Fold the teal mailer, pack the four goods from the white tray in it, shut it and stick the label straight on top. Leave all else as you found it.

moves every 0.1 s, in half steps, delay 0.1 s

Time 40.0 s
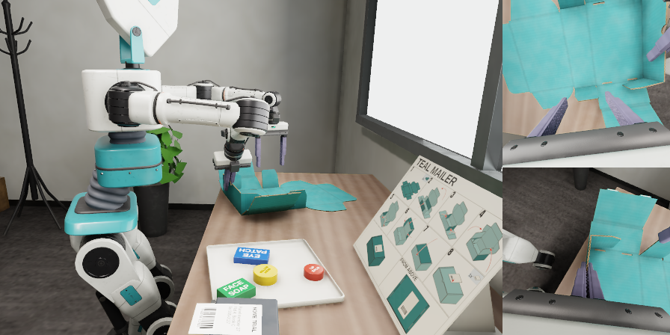C515 R476608573485586549595498531002e498527469 L518594606500600500405500469092e448523632

L501502501
L503504503
hold
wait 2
L500524503
L497546506499500501500
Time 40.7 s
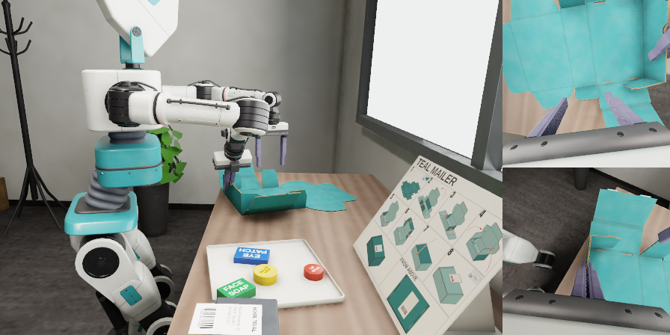C515 R476608573485586549595498531002e498527469 L519594606500600500405500469092e448523632

L499552507e501518499
L502546504
L501544501
L499542501
L490526496
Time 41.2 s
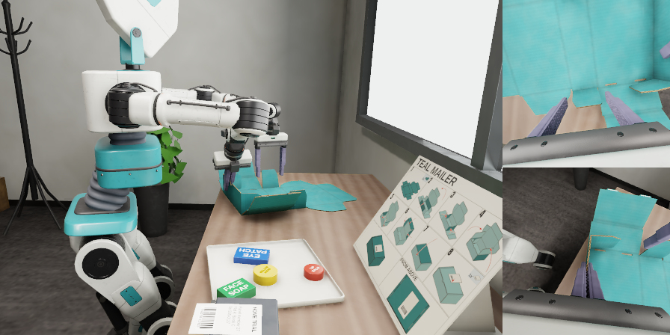C515 R476608573485586549595499531002e498528469 L518606607500600500405500469092e449528632

L481508494
L479494494
L479486494
L468476490
L458470486
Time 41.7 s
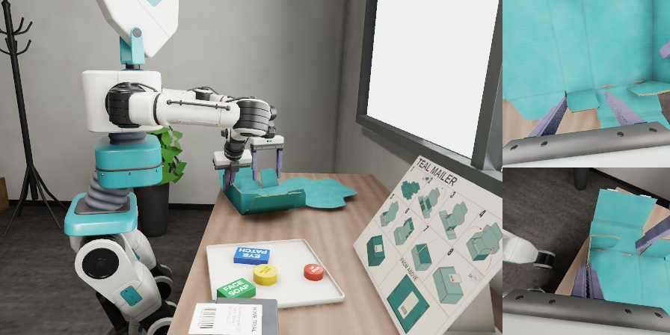C515 R476608573485586549595499531002e498528469 L515607606501600500405501469093e446529636

L447472484
L438478481
L437486480e482486522
L437496477e484486518
L437506474e486496515
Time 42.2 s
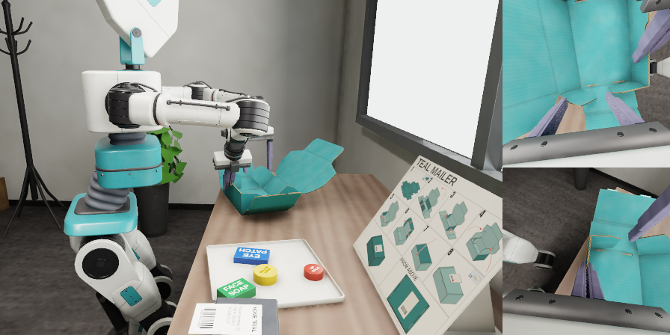C515 R476608573485586549595499531002e498528469 L504598602504600501405504469093e440524644

Re499510504 L439514471498502509490e489506512
L451520474
L465520479499500507481
L485518489
L498516496496502507473
